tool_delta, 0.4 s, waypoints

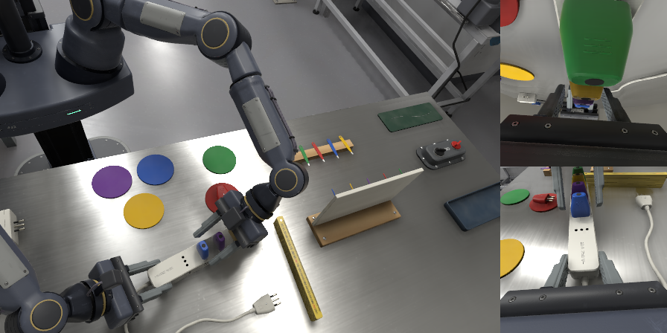R -53 714 190, 71 53 46, 54 0 -84, 44. L 39 681 248, -63 67 -41, 54 -1 -84, 58. Camera 1589, 16 82 55, 98 -19 0

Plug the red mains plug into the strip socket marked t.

R500500500500500500490 L456492451501515525500
